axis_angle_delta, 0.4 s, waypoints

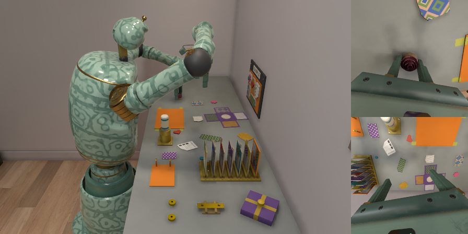R 462 -85 275, 0 0 -100, 1 100 0, 103. L 463 326 18, 2 -2 -100, -67 -74 0, 40. Base. Camera 72 -1186 713, 21 86 -47, 97 -24 -1

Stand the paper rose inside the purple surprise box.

right position: 2.1 0.0 -3.0; rotation: -0.01 0.01 -1.00 11.8; gripper: 10.0
left position: 2.4 -3.8 2.8; rotation: -0.01 0.01 -1.00 7.4; gripper: 3.6
base: 0.0 0.0 0.0
